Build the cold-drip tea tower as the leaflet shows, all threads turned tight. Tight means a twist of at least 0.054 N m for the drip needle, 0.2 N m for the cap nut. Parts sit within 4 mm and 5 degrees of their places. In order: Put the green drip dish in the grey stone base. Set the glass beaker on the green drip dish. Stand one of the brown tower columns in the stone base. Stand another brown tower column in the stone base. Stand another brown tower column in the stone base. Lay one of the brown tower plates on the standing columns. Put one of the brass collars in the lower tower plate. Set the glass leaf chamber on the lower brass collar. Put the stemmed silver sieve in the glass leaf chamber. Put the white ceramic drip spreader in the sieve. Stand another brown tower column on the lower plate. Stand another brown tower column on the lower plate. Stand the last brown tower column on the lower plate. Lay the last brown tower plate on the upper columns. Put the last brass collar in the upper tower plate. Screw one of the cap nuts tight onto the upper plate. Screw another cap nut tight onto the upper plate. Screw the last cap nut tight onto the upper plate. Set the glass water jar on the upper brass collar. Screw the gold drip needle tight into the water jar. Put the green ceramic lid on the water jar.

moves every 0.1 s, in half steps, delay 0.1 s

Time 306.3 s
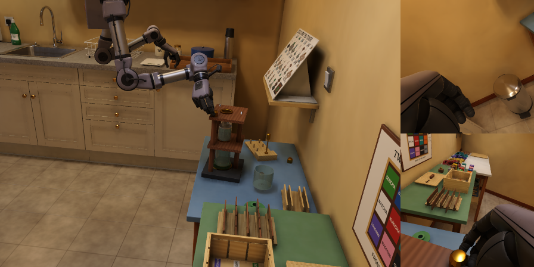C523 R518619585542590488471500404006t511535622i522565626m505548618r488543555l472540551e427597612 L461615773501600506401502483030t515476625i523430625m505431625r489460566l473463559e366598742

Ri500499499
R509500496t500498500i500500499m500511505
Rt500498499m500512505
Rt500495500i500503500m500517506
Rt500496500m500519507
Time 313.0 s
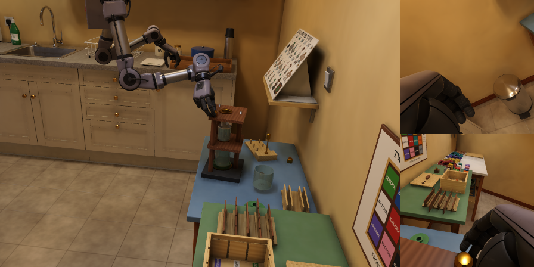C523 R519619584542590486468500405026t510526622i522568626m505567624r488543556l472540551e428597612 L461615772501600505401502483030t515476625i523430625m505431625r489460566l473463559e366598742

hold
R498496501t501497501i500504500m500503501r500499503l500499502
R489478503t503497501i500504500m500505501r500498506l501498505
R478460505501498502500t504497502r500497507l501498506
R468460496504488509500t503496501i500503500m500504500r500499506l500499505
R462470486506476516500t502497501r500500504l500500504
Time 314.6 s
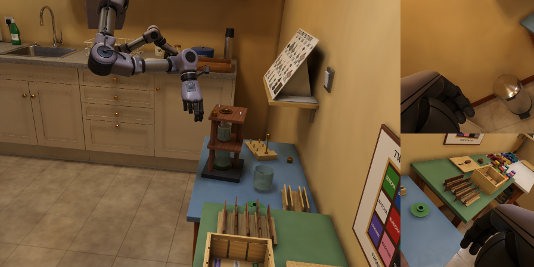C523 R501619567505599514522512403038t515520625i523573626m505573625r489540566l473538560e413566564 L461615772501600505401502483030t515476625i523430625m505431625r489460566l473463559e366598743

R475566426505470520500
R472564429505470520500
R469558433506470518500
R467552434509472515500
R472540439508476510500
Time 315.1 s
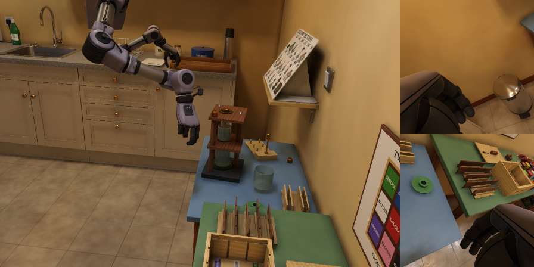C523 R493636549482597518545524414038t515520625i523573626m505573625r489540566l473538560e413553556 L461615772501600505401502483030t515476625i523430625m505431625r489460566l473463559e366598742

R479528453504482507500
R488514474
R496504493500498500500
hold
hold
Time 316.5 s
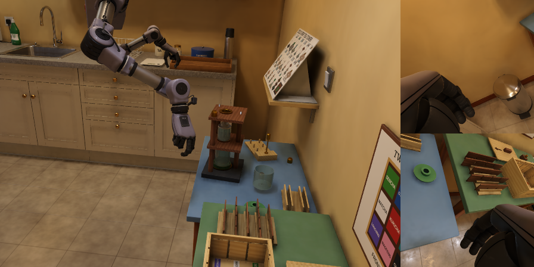C523 R489641541476595519553529420038t515520625i523573626m505573625r489540566l473538560e412550554 L461615772501600505401502483030t515476625i523430625m505431625r489460566l473463559e366598742

R502500499 B521490514
B532484520
B542480527
B550476532
B555474536
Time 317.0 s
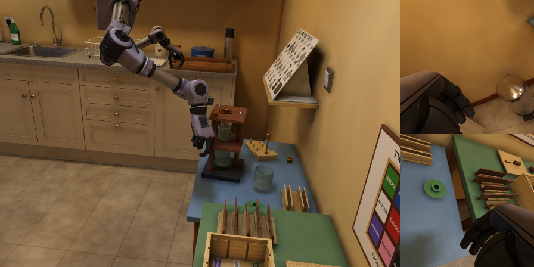C523 R510641543475595517557529423038t515520625i523573626m505573625r489540566l473538560e434550553 L470615773501600505403502477030t515476625i523430625m505431625r489460566l473463559e377598737

B559473538
B561472539
B559473538
B556474537
B550477533
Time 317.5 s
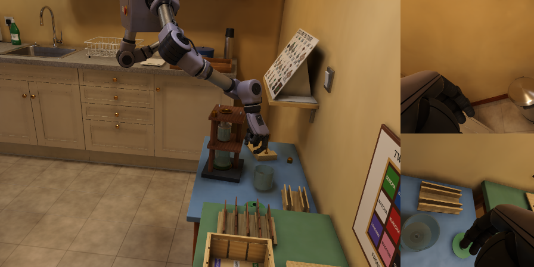C523 R563641555473595514567529432038t515520625i523573626m505573625r489540566l473538560e485551553 L490615776501600505407502464030t515476625i523430625m505431625r489460566l473463559e403598728

R496502501 B543479528
B534484522
B524489516
B513494509
hold
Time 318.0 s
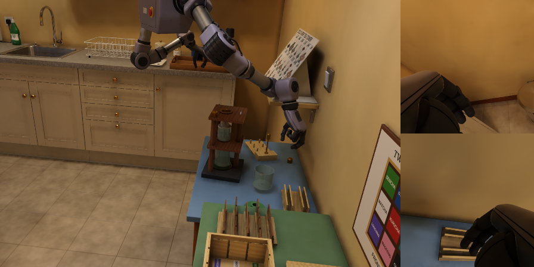C523 R598641567472595511574529439038t515520625i523573626m505573625r489540566l473538560e520550558 L504615780500600506411503455030t515476625i523430625m505431625r489460566l473463559e422598724

hold
hold
hold
hold
hold
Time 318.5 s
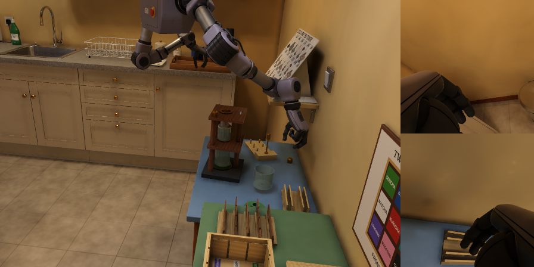C523 R599641567472595511574529439038t515520625i523573626m505573625r489540566l473538560e522550558 L505615780500600506411502455030t515476625i523430625m505431625r489460566l473463559e423598724

R501504504506488501500
R504506509510478502500
R501508513512470503500
R500510515514466503500
R499510512512466501500
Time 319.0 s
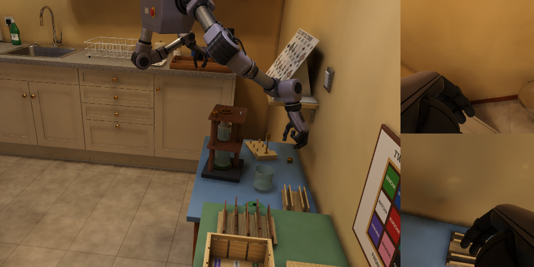C523 R599642569469594512581533452038t515520625i523573626m505573625r489540566l473538560e523549557 L505615780500600506411502455030t515476625i523430625m505431625r489460566l473463559e423598724

R501508513513466499500
R499508512511464499500
R499508512509464496500
R497510512507464496500
R495512513507464498500
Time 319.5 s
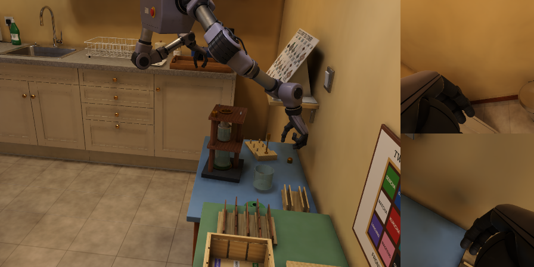C523 R599644572465593511591536481038t515520625i523573626m505573625r489540566l473538560e523549557 L505615780500600506411502455030t515476625i523430625m505431625r489460566l473463559e423598724

R494514517507464498500
R493514519505464495500
R491516520505464495500
R488518522505464497500
R485518525505462497500
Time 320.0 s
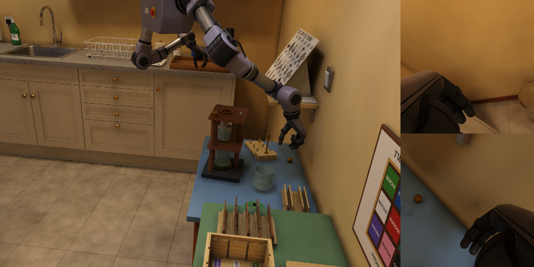C523 R597648577466594504593533518038t515520625i523573626m505573625r489540566l473538560e522552559 L505615780500600506411502455030t515476625i523430625m505431625r489460566l473463559e423598724

R481520526507462496500
R481520528507464496500
R481522528507464496500
R479522528508464494500
R475524525508464494500
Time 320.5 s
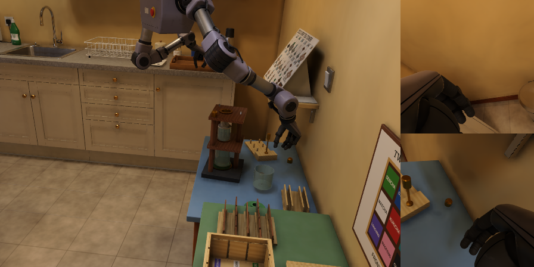C523 R593654584469595498582527550038t515520625i523573626m505573625r489540566l473538560e520558561 L505615780500600506411502455030t515476625i523430625m505431625r489460566l473463559e423598724

R474526522508464492500
R472528520508464492500
R472530514507466489500
R472530512507466487500
R472534505507466487500
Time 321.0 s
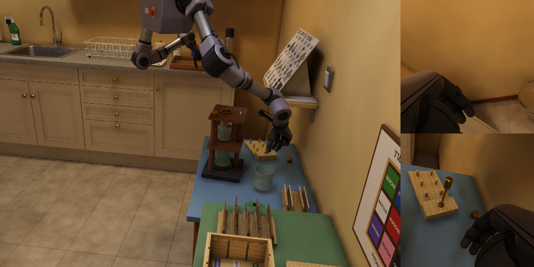C523 R586661589478598496563517576038t515520625i523573626m505573625r489540566l473538560e518563564 L505615780500600506411502455030t515476625i523430625m505431625r489460566l473463559e423598724

R471536501508466485500
R472538497508468484500
R472540495507470481500
R481544487504476483500
R484552480503482486500
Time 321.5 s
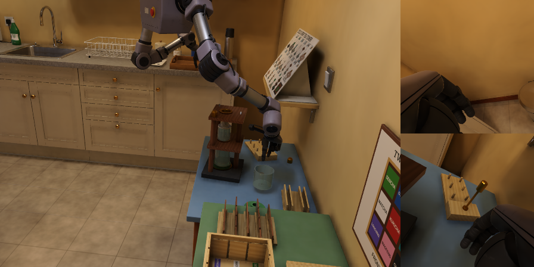C523 R579671590494600499539504592038t515520625i523573626m505573625r489540566l473538560e515568567 L505615780500600506411502455030t515476625i523430625m505431625r489460566l473463559e423598724

R494550476501490494500
R500546477500496498500
R501526486
hold
hold
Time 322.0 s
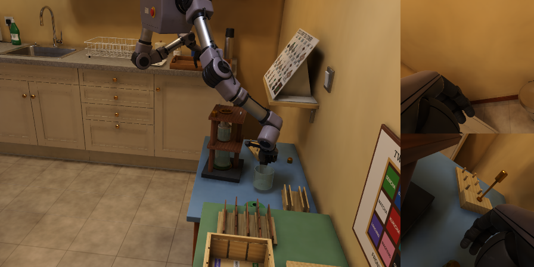C523 R578682585500600501531499595038t515520625i523573626m505573625r489540566l473538560e520577576 L505615780500600506411502455030t515476625i523430625m505431625r489460566l473463559e423598724

R500500500
R500504500
R500520498
R500536498
R501540502500498500500
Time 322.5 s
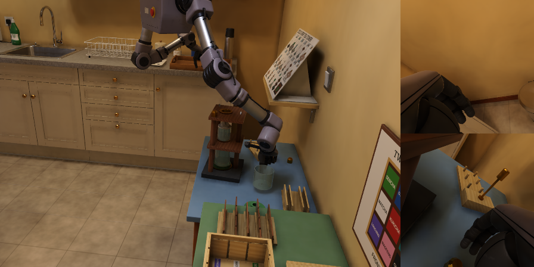C523 R578683584500600500531500595038t515520625i523573626m505573625r489540566l473538560e521578578 L505615780500600506411502455030t515476625i523430625m505431625r489460566l473463559e423598724

R500534502
R500520500
hold
hold
R500500500t500503500i500497500m500499500
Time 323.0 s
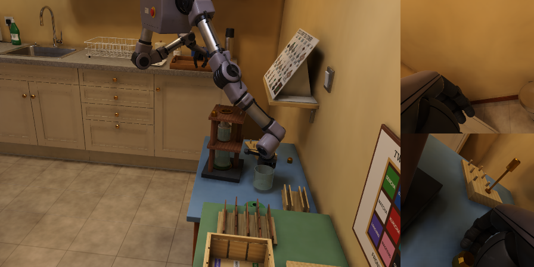C523 R578691584500600500530500595038t515520625i523573626m505573625r489540566l473538560e530581589 L505615780500600506411502455030t515476625i523430625m505431625r489460566l473463559e423598724

Rt500506500i499494500m500495500
hold
Rt500505500i499494500m500495500
Rt500505500i499494500m500495500
Rt500505500i499494500m500495500
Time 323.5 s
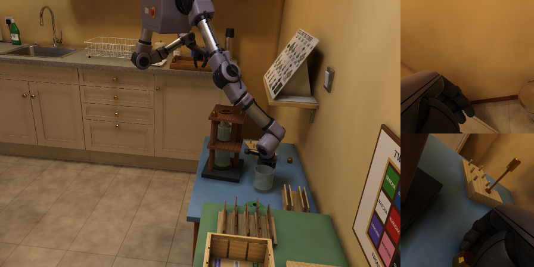C523 R578691584500600500530500595026t515526625i522567626m505568625r489540566l473538560e530581588 L505615780500600506411502455030t515476625i523430625m505431625r489460566l473463559e423598724

Rt500505500m500495500
Rt500500499i500499499m500495500
Rt501505499i500495499m500499500
Rt502513497i499491498m500496498r500500498l500500498
Rt502518495i499490497m500495497r500500497
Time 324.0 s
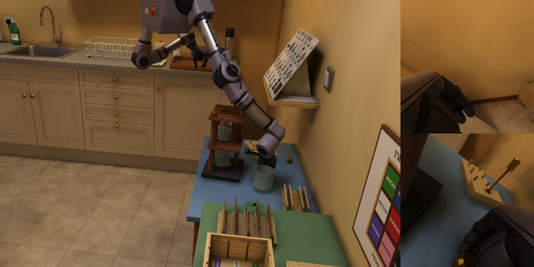C523 R578691584500600500530500595021t515527625i522564626m505563626r489540566l473538560e530581588 L505615780500600506411502455030t515476625i523430625m505431625r489460566l473463559e423598724

Rl500500497
R500498500i499490497m500494498r500500497
R500486500r500500497l500500498
R500474498l500500498
R499470498t501515496i499489497r500500497l500500498
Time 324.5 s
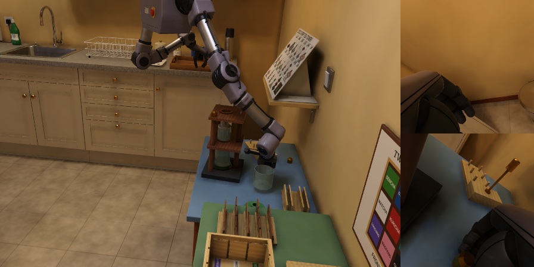C523 R578690585500600500530500595018t515530624i522564626m505563625r489540561l473538556e528581586 L505615780500600506411502455030t515476625i523430625m505431625r489460566l473463559e423598724

R500474500t501516496m500493497l500500498
R500484502t502518494i499488496m500492496r500501497l500501498
Rt502520493i499487496m500491496l500501498
Rt503522493l500501498
Rr500501499l500501498
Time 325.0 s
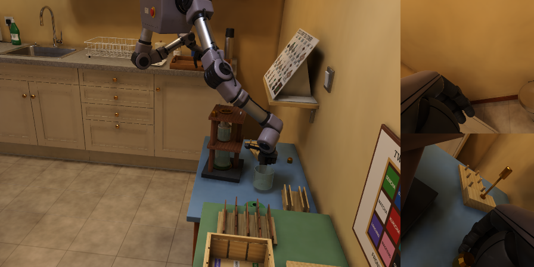C523 R578685584500600500530500595018t514530624i522563626m505562625r488541557l473539553e521578579 L505615780500600506411502455030t515476625i523430625m505431625r489460566l473463559e423598724

hold
hold
R500476508t502521493r500501499l500501499
R500450516
R501436521502498500500
R509432521505494503500
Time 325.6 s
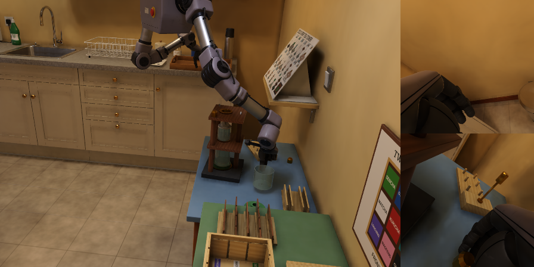C523 R578680586500600499530501595017t514530624i522563626m505563625r488542556l472540551e517575574 L505615780500600506411502455030t515476625i523430625m505431625r489460566l473463559e423598724

R528424497507488506500
R546420466509484506500
R555422444509486506500
R557426438509488504500
R554430433508490502500
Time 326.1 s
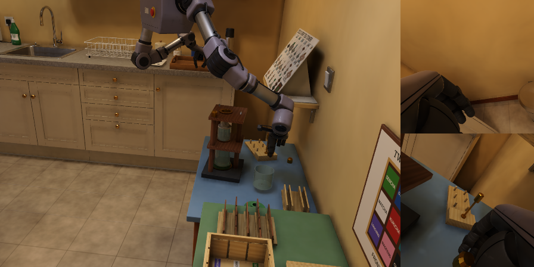C523 R586660582496600505520496598017t514530624i522563626m505563625r488542556l472541550e524563566 L505615780500600506411502455030t515476625i523430625m505431625r489460566l473463559e423598724

R549436434508490500500
R536446447506492500500
R522456462506494500500
R507476479504496499500
hold
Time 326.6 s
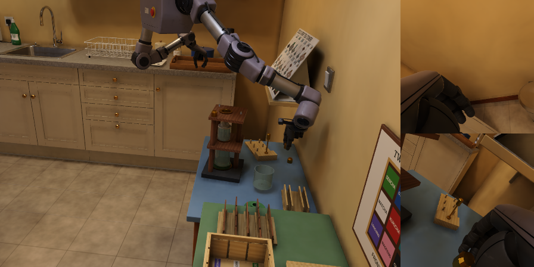C523 R596644567495599512512489599017t514530624i522563626m505563625r488542556l472541550e539558571 L505615780500600506411502455030t515476625i523430625m505431625r489460566l473463559e423598724

hold
R502500500
hold
hold
hold
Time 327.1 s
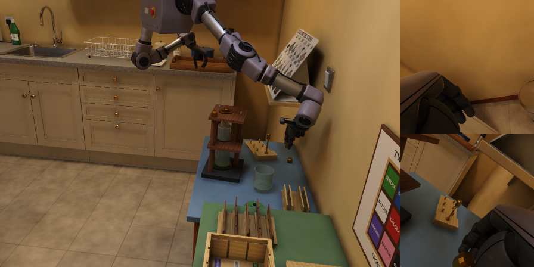C523 R597643567496599513512488599017t514530624i522563626m505563625r488542556l472541550e541558572 L505615780500600506411502455030t515476625i523430625m505431625r489460566l473463559e423598724

hold
R498500500
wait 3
B499500500
B494501500
B484503500
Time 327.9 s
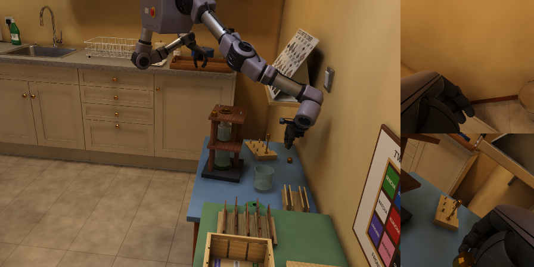C523 R596643567495599512512488599017t514530624i522563626m505563625r488542556l472541550e540558572 L505615780500600506411502455030t515476625i523430625m505431625r489460566l473463559e423598724

Rt504521493i499486495 B473504500
B462506500
B452507500
B445509500
B438510500
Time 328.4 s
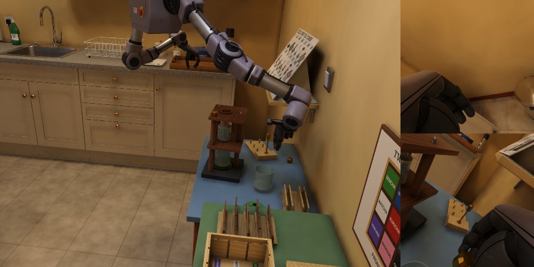C523 R582643562495599512512488599017t515530624i522563626m505562625r488542556l472541550e525558566 L490615775500600506411502455030t515476625i523430625m505431625r489460566l473463559e408598718

B435510500
B435510500
B436510499
B438510499
B441509500
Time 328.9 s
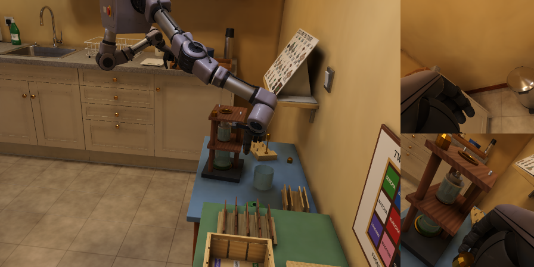C523 R549643550495599512512488599017t515530624i522563626m505562625r488542556l472541550e493558555 L457615764500600506411502455030t515476625i523430625m505431625r489460566l473463559e375598707

B448508500
B457507500
Rt502521493 B467505500
B478503500
B489502500
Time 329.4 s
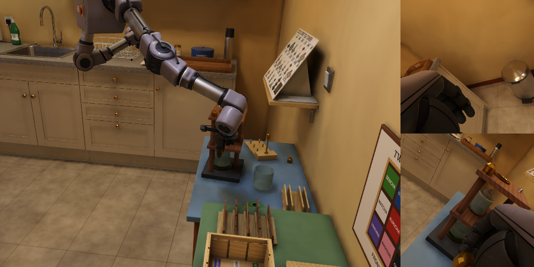C523 R523644541495599512512488599017t515530624i522563626m505562625r488542556l472541550e468558546 L432615755500600506411502455030t515476625i523430625m505431625r489460566l473463559e350598698

hold
hold
hold
hold
hold
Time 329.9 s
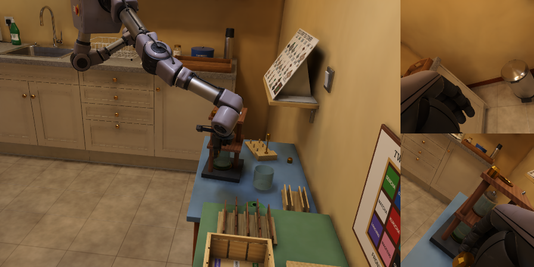C523 R521643540496599512512488599017t515530624i522563626m505562625r488542556l472541550e465558545 L430615754500600506411502455030t515476625i523430625m505431625r489460566l473463559e348598698

hold
R509480513501496502500
R519458530503490505500
R526436546505482505500
R525428556504478507500
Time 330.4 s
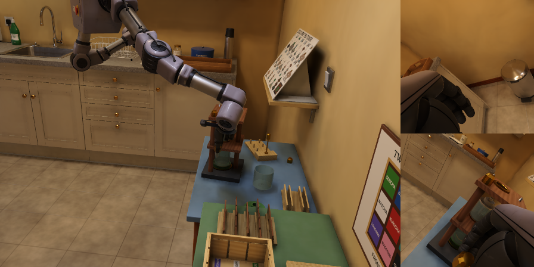C523 R524637545493599514507487599017t515530624i522563626m505562625r488542556l472541550e465557544 L430615754500600506411502455030t515476625i523430625m505431625r489460566l473463559e348598698

R519426565500474508500
R517424570496472507500
R514428576493470504500
R513436580492472500500
R513442588494478499500
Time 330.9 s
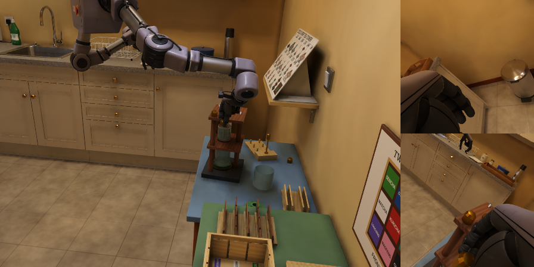C523 R528618563485599507482490598017t515530624i522563626m505562625r488542556l472541550e467552542 L430615754500600506411502455030t515476625i523430625m505431625r489460566l473463559e348598698

R510448591497484497500
R503460594501488496500
R496470598503490497500
R490482598503490497500
R487494602501490496500
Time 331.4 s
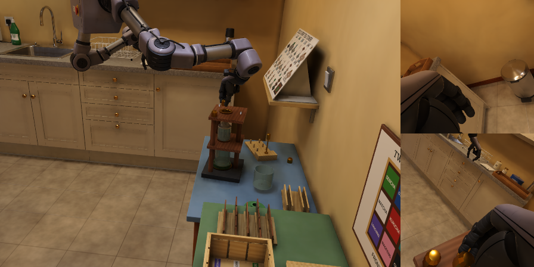C523 R530607588487599503469493595017t515530624i522563626m505562625r488542556l472541550e469555546 L430615754500600506411502455030t515476625i523430625m505431625r489460566l473463559e348598697

R486506604501490494500
R487514600502490492500t501521493i499487496
R493518587500492490500
R494522573500494490500
R496528540
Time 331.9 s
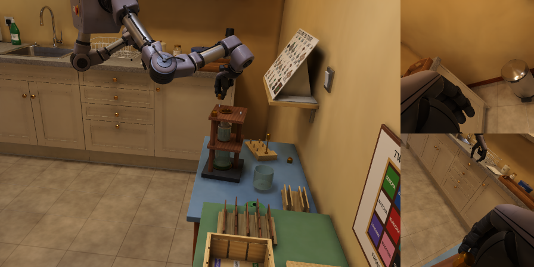C523 R527610613494600502460495592017t514530624i522563626m505563625r488542556l472541550e469570560 L430615754500600506411502455030t515476625i523430625m505431625r489460566l473463559e348598697

R499534514
R500524500
hold
hold
hold
hold
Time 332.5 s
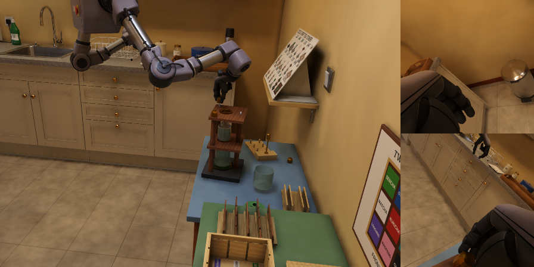C523 R527615617495600503460496591017t513530624i522563626m505563625r488542556l472541550e468576566 L430615754500600506411502455030t515476625i523430625m505431625r489460566l473463559e348598698

hold
R502498500t504521493
R504498501498500500500
hold
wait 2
R499506498
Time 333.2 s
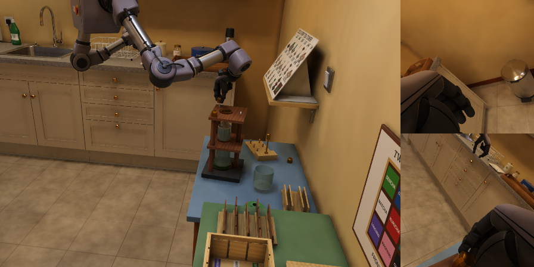C523 R527615617496600502460497591017t515530624i522563626m505563625r488542556l472541550e468576566 L430615754500600506411502455030t515476625i523430625m505431625r489460566l473463559e348598698

R499512498
R499516498
R500516500
R500512500
hold
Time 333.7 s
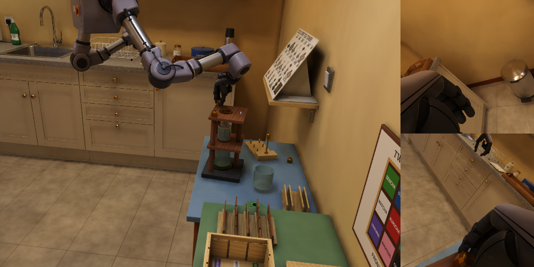C523 R527618616496600502460497591017t515530624i522563626m505562625r488542556l472541550e467577567 L430615754500600506411502455030t515476625i523430625m505431625r489460566l473463559e348598698

hold
R500502502500512500500
R500504502500524498500
R500504502500528498500
R500504502500532498500
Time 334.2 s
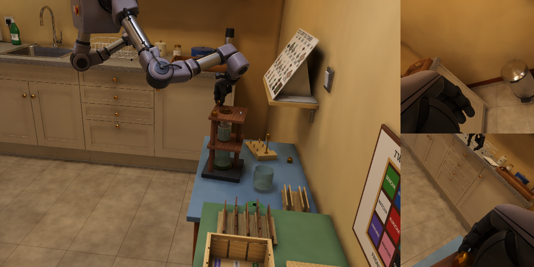C523 R527618616497600502470497595017t515530624i522563626m505562625r488542556l472541550e465576564 L430615754500600506411502455030t515476625i523430625m505431625r489460566l473463559e348598698

R500504500500540500500
R500504500500550500500
R502504500500554498500
R502504500500554498500
R502504500499554498500
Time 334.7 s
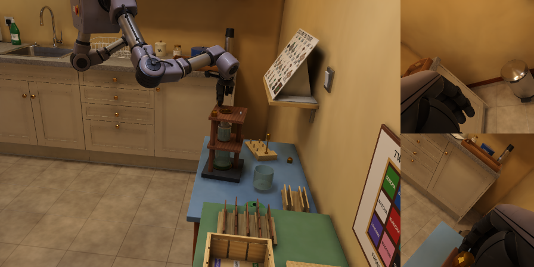C523 R527618616498600502510498599017t515530624i522563626m505562624r488542556l472541550e458572553 L429615754500600505411502455030t515476625i523430625m505431625r489460566l473463559e348598698

R502504500499554498500t501521493m500493497
R502504500500554498500
R502504500500558500500
R502506499498576500500
R502506499496596499500
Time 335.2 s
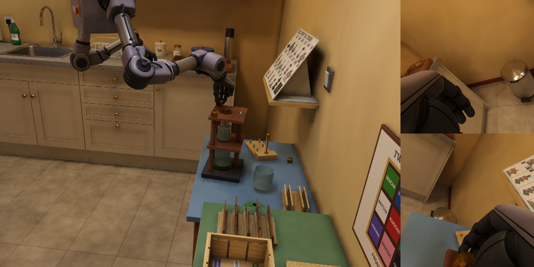C523 R527618616499600502558499581017t515529625i522562626m505561624r488542556l472541550e449573548 L430615754500600506411502455030t515476625i523430625m505431625r489460566l473463559e348598698

R502506499496606499500
R502506499496608499500
R500506498498608501500
R500506498498610501500
R501506496496612501500
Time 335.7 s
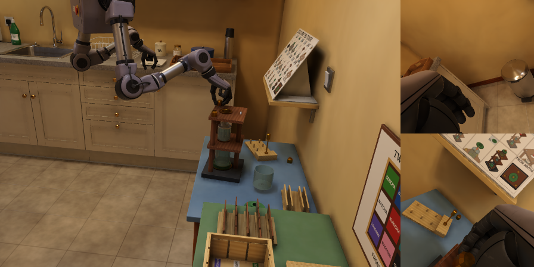C523 R527619616500600502600500499017t514529625i522562626m505561624r488542556l472541550e434595577 L430615754500600506411502455030t515476625i523430625m505431625r489460566l473463559e348598697

R500504498496608501500m500495499
R500504498498608501500
R499506498498604501500t502517495i499491497m500496499
R499504498496590501500t501506499i500497499m500498499
R498504500498562501500t501500500i500501500m500500499
